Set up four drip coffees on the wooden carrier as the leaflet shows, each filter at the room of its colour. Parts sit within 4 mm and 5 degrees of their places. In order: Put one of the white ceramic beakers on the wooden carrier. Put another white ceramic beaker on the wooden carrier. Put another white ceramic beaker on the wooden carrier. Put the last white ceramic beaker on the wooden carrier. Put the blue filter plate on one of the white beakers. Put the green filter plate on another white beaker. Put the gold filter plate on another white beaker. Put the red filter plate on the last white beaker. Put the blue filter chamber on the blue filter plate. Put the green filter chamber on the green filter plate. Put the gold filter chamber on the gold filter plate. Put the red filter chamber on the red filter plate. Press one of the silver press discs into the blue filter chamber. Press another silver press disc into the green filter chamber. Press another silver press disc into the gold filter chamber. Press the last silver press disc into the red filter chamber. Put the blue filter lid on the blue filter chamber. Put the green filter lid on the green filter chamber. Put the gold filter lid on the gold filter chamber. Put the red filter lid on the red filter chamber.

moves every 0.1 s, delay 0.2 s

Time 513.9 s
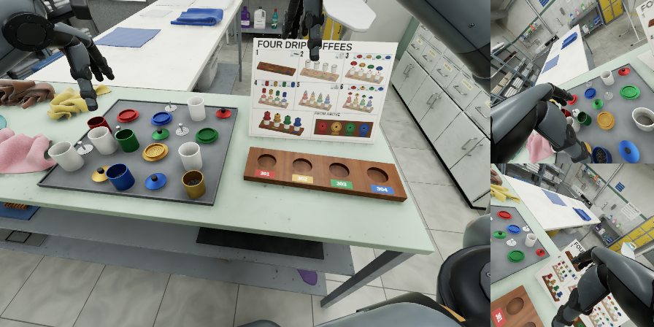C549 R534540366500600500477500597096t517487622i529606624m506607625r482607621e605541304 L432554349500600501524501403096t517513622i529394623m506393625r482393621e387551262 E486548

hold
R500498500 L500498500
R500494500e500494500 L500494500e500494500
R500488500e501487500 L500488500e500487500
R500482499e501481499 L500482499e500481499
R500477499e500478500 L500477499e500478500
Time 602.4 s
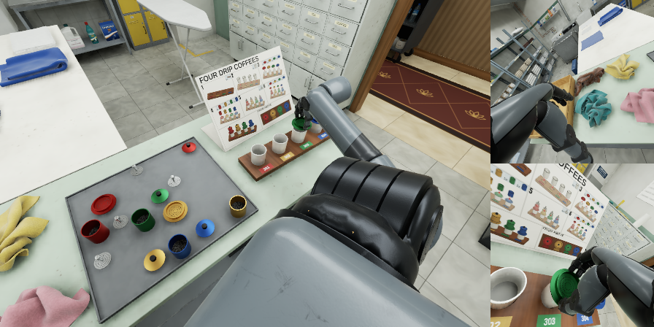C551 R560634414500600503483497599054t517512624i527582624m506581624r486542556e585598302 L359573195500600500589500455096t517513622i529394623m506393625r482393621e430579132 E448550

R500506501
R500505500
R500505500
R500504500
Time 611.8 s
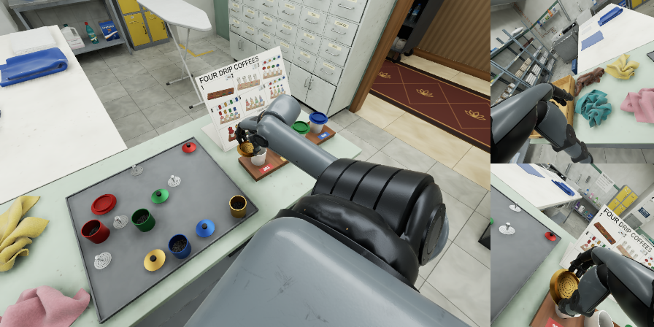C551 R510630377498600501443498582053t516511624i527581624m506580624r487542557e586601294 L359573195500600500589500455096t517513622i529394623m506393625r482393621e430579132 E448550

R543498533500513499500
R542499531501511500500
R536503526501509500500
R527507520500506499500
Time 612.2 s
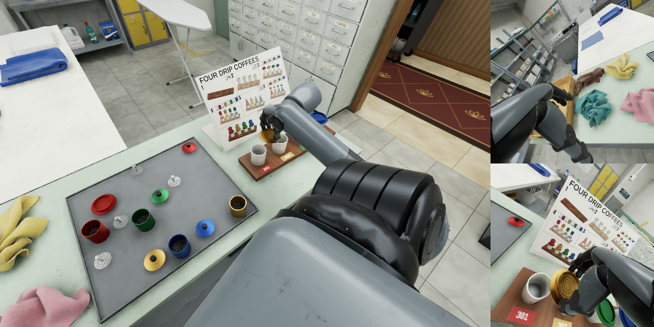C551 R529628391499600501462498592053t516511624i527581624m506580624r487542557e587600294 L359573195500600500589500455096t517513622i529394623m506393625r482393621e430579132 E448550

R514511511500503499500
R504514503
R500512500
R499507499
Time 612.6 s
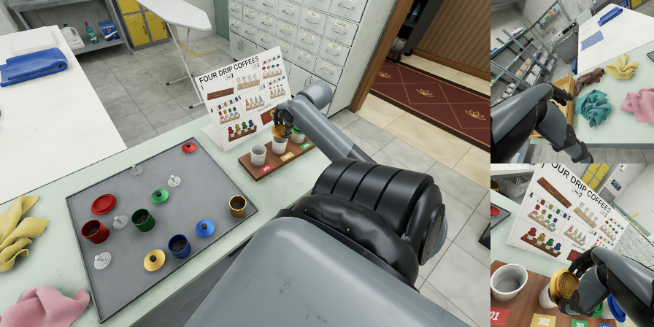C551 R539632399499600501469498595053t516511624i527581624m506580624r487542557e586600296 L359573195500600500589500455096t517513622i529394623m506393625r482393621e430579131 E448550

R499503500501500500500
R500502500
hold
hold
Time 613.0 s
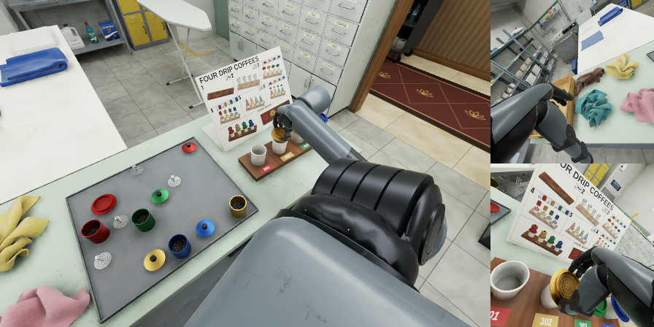C551 R539635399499600502469498595053t516511624i527581624m506580624r487542557e586601295 L359573195500600500589500455096t517513622i529394623m506393625r482393621e430579132 E448550

hold
R500504500
R499508501
R499508501
R500506500
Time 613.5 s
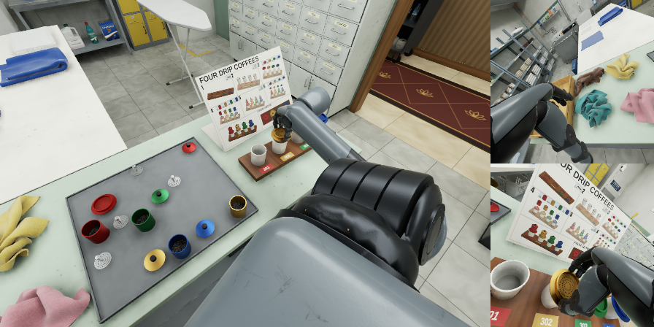C551 R539636399499600502469498595053t516511624i527581624m506580624r487542557e586601295 L359573195500600500589500455096t517513622i529394623m506393625r482393621e430579132 E448550

R500505500
R500505500
R500504500
R500503500
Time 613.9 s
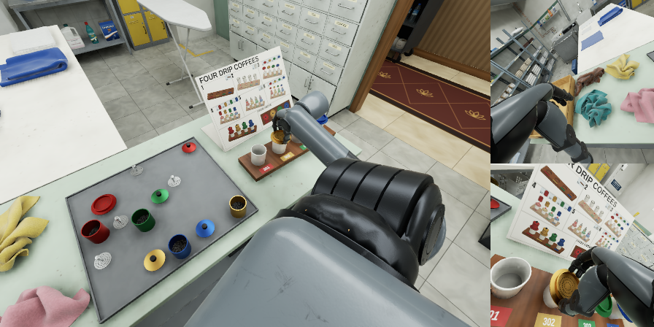C551 R539639399499600502469498595053t516511624i527581624m506580624r487542557e585602294 L359573195500600500589500455096t517513622i529394623m506393625r482393621e430579131 E448550

hold
R500501500
hold
hold
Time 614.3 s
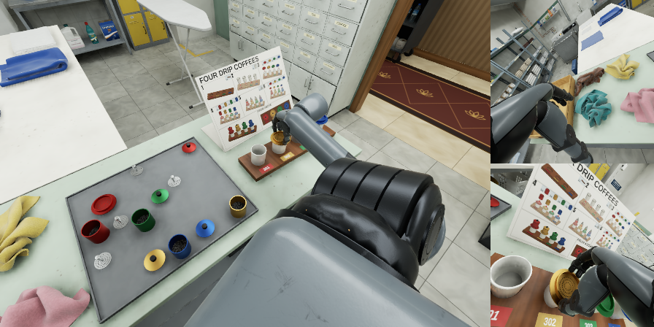C551 R539640399499600502469498595053t516511624i527581624m506580624r487542557e585602294 L359573195500600500589500455096t517513622i529394623m506393625r482393621e430579132 E448550

R500500500t501506500i500497500m500497500
R500499500t501500500i500499500m500499500
Rt500499500i500501500m500501500
Rt500499500i500502500m500502500
Rt500498500i500503500m500503500
Rt500497500i500503500m500503500
Rt500496500i500503500m500503500
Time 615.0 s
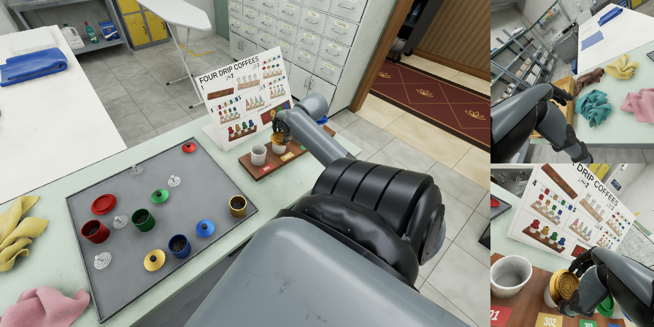C551 R539640399499600502469498595057t517509624i527583624m506582624r487542557e585602294 L359573195500600500589500455096t517513622i529394623m506393625r482393621e430579131 E448550

R500499500t500501500i500499500m500499500
R500494500m500499500r500499504
R499489500t500503500m500499500r500498506
R491487496500499500500t500502500r500498506
R480488492500498500500r500500506
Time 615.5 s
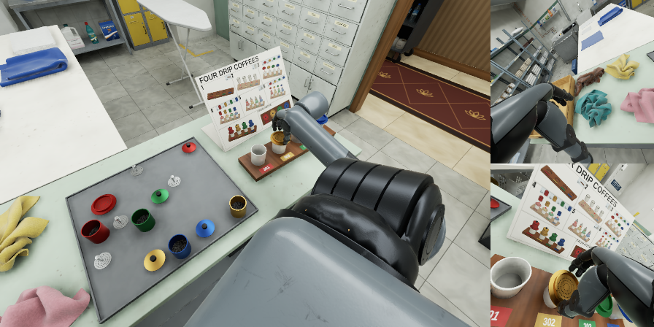C551 R538638399499600502469498595059t517508624i527584624m506583624r487541559e585602294 L359573195500600500589500455096t517513622i529394623m506393625r482393621e430579131 E448550

R469492488500496500500r500500504
R460496485500494500500
R455499482500493500500r500500501
R451500481500492500500r500500501
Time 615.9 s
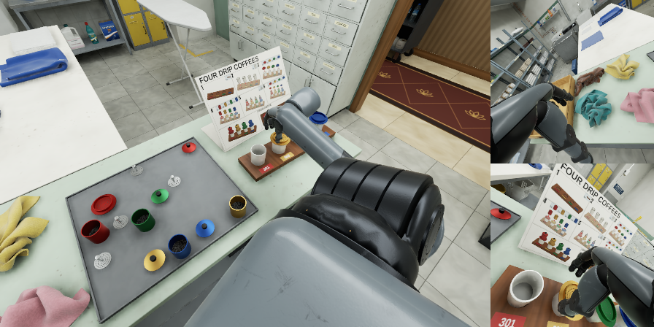C551 R528634395499600502465497594058t517509624i527583624m506583624r487540566e584602295 L359573195500600500589500455096t517513622i529394623m506393625r482393621e430579132 E448550

R450500480499491500500
R450500480499490500500
R450501480500489501500e488504513
R450502480500489501500
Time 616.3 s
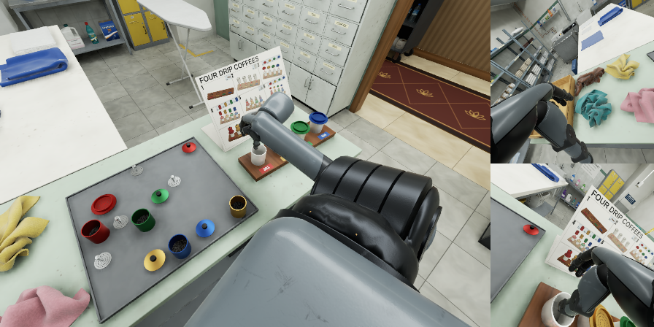C551 R507634386499600502453498588058t517509624i527583624m506583624r487540567e579605299 L359573195500600500589500455096t517513622i529394623m506393625r482393621e430579132 E448550

R450502480500489500500
R450501480500488500500
R450502480500488501500
R450503480500488501500
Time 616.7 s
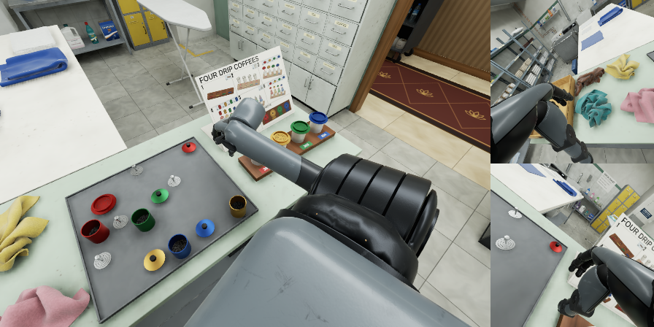C551 R485635377499600502439498579058t517509624i527583624m506583624r487540567e572607305 L359573195500600500589500455096t517513622i529394623m506393625r482393621e430579132 E448550

R450503480500488501500
R450502480500487501500
R450503480500487500500
R450503479499488500500
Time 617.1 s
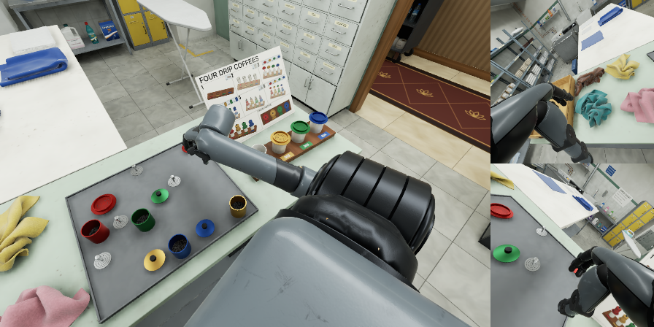C551 R463636369499600502426498567058t517509624i527583624m506583624r487540567e561609312 L359573195500600500589500455096t517513622i529394623m506393625r482393621e430579132 E448550

R451503479500488501500
R451503480500488501500
R450504480500488501500
R450504479500489501500
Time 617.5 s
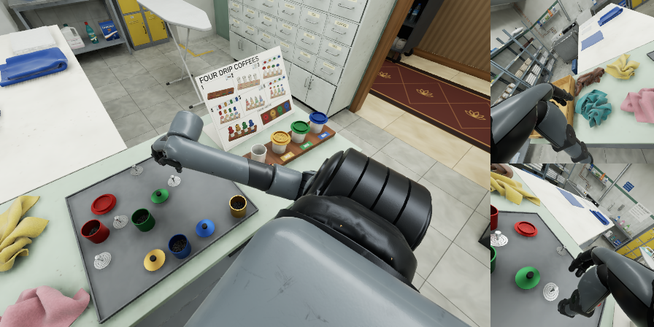C551 R441638359499600501414498552058t517509624i527583624m506583624r487540567e547610317 L359573195500600500589500455096t517513622i529394623m506393625r482393621e430578131 E448550

R451504479500489501500
R450504479500490501500
R450505479500491500500
R451506479500491500500
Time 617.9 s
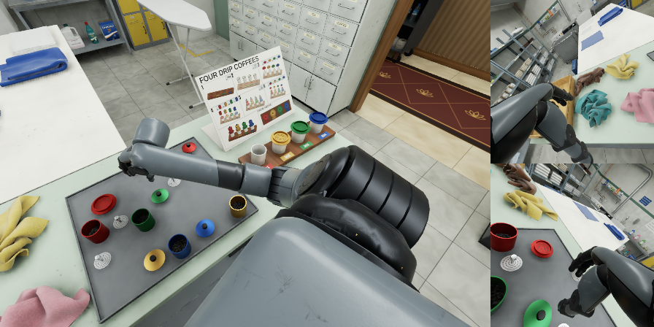C551 R419639351498600501407498536058t517509624i527583624m506583624r487540567e530609320 L359573195500600500589500455096t517513622i529394623m506393625r482393621e430579131 E448550

R451507479500492501500
R452508480500493501500
R461510483500494501500
R471511487500496501500
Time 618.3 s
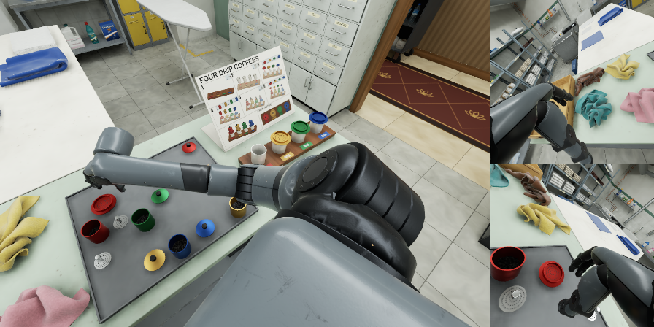C551 R398643342499600501403499524058t517509624i527583624m506583624r487540567e511606320 L359573195500600500589500455096t517513622i529394623m506393625r482393621e430579131 E448550

R485511494
R496509499
R501506500
R501503500
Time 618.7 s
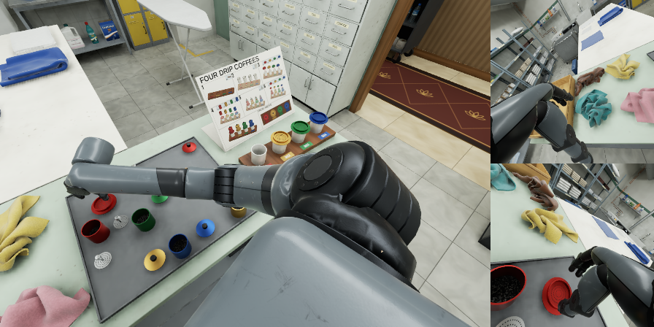C551 R387647338499600501402498519058t517509624i527583624m506583624r487540567e499602317 L359573195500600500589500455096t517513622i529394623m506393625r482393621e430579132 E448550

hold
hold
hold
hold
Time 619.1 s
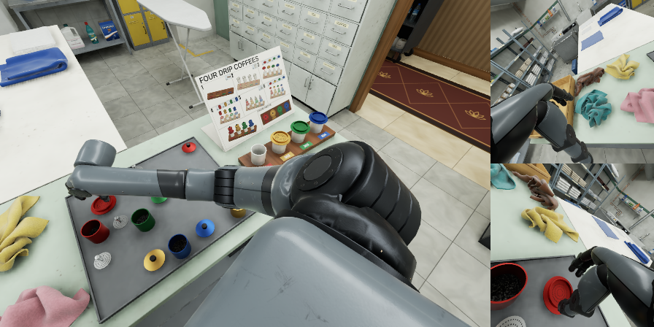C551 R387648337498600501402498519058t517509624i527583624m506583624r487540567e499602316 L359573195500600500589500455096t517513622i529394623m506393625r482393621e430579132 E448550

R502507501
R502515502
R501517502
R500516500
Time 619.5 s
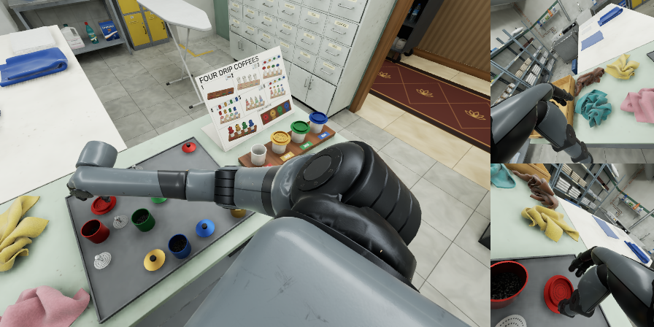C551 R387650338498600501402498520058t517509624i527583624m506583624r487540567e499602316 L359573195500600500589500455096t517513622i529394623m506393625r482393621e430579132 E448550

R500513499
R501510500
R500507500
R500504500
